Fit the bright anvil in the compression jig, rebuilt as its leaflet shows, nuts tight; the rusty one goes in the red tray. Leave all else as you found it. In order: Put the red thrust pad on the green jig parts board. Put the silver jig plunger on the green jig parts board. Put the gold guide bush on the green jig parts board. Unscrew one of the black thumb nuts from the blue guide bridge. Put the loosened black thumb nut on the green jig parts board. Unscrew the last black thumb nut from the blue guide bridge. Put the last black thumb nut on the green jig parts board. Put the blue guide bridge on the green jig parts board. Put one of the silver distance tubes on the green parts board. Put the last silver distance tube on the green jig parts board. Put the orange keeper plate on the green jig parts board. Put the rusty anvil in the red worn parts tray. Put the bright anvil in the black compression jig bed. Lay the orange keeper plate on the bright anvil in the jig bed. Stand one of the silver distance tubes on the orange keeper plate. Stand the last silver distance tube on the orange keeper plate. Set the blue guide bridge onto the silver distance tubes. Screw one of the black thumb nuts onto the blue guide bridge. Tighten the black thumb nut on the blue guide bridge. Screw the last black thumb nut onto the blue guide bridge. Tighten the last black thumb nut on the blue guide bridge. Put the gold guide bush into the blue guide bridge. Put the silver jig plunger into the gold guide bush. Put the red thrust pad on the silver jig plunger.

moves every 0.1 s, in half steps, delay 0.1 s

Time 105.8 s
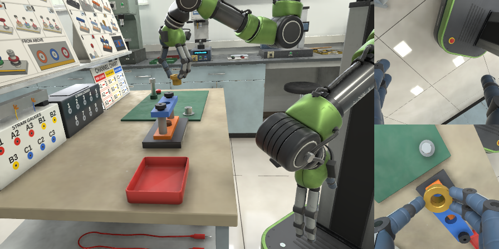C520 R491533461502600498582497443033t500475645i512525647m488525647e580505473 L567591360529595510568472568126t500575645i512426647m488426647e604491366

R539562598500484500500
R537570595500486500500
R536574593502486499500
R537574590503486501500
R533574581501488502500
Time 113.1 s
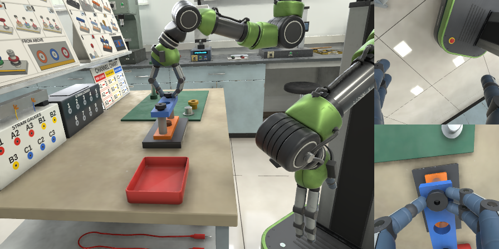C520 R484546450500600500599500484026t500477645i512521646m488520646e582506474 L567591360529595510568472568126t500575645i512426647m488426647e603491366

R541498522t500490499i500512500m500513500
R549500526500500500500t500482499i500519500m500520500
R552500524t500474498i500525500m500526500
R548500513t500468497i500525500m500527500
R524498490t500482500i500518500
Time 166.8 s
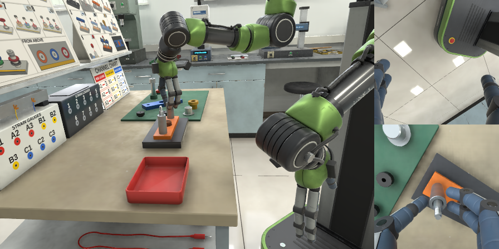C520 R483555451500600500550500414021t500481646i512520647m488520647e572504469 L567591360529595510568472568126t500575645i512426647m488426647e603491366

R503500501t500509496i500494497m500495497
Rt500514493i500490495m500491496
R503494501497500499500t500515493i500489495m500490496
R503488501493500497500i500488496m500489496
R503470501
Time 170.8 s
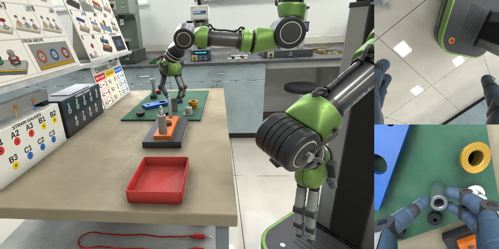C520 R484560489502600498590497456021t500482644i512521646m488520646e585506477 L567591360529595510568472568126t500575645i512426647m488426647e603491366

R501428467
R499424437
R496430409500502500500
R496442390t500499500
R495450381
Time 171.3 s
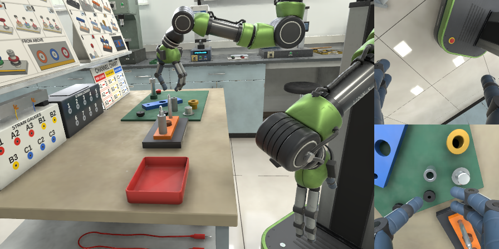C520 R484547479502600499589497455039t500472645i512528647m488527646e583506476 L567591360529595510568472568126t500575645i512426647m488426647e603491366

R495462377
R495472374500502500500
R494484372
R496492371499502503500
R496496371
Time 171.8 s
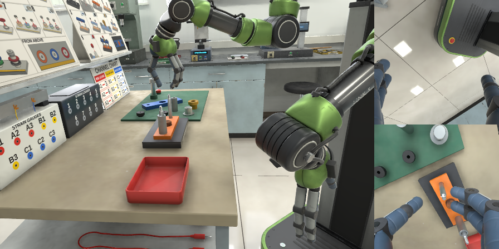C520 R482539452502600499589498454039t500471645i512528647m488527646e576505471 L567591360529595510568472568126t500575645i512426647m488426647e603491366

R495498374
R494498379499502503500
R495502393
R499508421
R501514452
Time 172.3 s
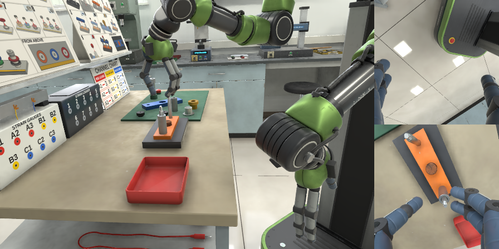C520 R480539424500600500588500453039t500471645i512528647m488527646e567502461 L567591360529595510568472568126t500575645i512426647m488426647e603491366

R502512480
hold
hold
hold
R500510500
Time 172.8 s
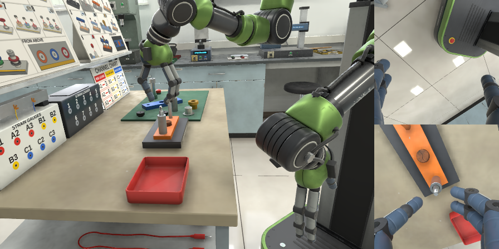C520 R480541418500600499588500453039t500471645i512528647m488527646e566501459 L567591360529595510568472568126t500575645i512426647m488426647e604491366

R498524501
R499548503
R499564503
R499560503
R501544502
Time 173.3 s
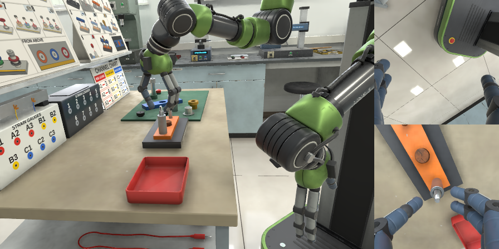C520 R480548418500600499588500453039t500471645i512528647m488527646e566501459 L567591360529595510568472568126t500575645i512426647m488426647e604491366

R503524501
hold
hold
hold
R501500502t500504500i500496500m500497500
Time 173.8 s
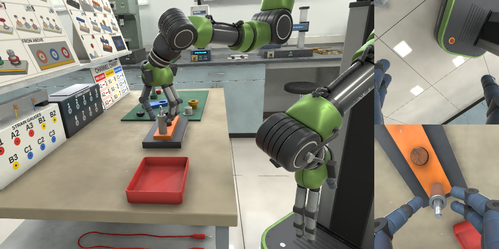C520 R480555418500600499588500453039t500471645i512528647m488527646e566501459 L567591360529595510568472568126t500575645i512426647m488426647e604491366

R501502502t500511500i500488500m500489500
Rt500511500i500488500
Rt500511500i500488500m500489500
R503500501t500502500i500498500m500499500
Rt500505498i500496498m500497499
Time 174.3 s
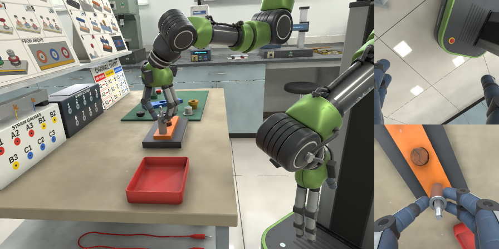C520 R479555418500600499588500453017t500482646i512517647m488516646e566501459 L567591360529595510568472568126t500575645i512426647m488426647e603491366

R501496502501500497500t500510495i500492496m500494497
R501488502499500494500t500512495i500490496m500492497
R501472502t500512495i500489496m500491497
R501456502i500489496
R503444501i500488496
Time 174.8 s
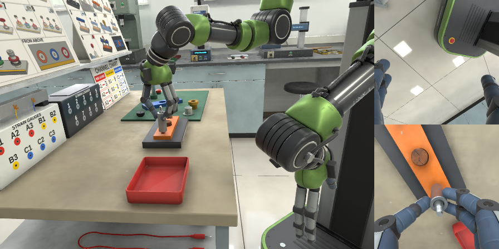C520 R480553418503600499588497453014t500485644i512516646m488515645e565501459 L567591360529595510568472568126t500575645i512426647m488426647e603491366

R503434501t500512495m500491497
R503430501
R503428501
R501422502
R502416503
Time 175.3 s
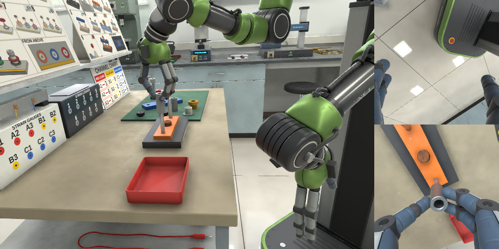C520 R480538418503600499588497453014t500485644i512516646m488515645e564500458 L567591360529595510568472568126t500575645i512426647m488426647e604491366

R499424514
R496444528500504500500
R492480556500506500500
R488512580500508500500
R486534600500510500500
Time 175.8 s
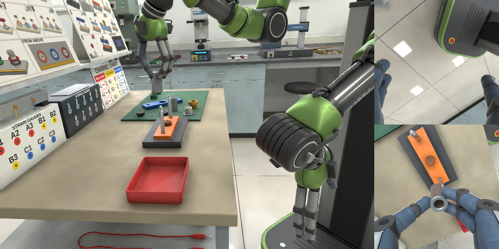C520 R478526425502600498587497451014t500485644i512516646m488515645e562499458 L567591360529595510568472568126t500575645i512426647m488426647e604491366

R483544606500512500500
R482548612500512500500
R483548614500512500500
R483548614500512500500
R483546614501514502500
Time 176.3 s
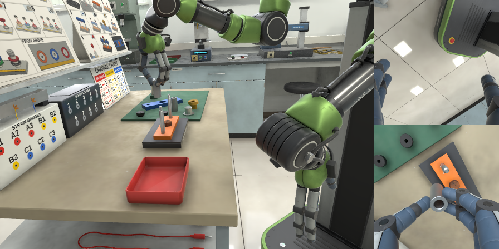C520 R474537449503600497582496443013t500485644i512516646m488515645e566502467 L567591360529595510568472568126t500575645i512426647m488426647e604491366

R483546614501514502500
R483546614501512502500
R483548614503512501500
R482548612503512501500
R484550601501512502500
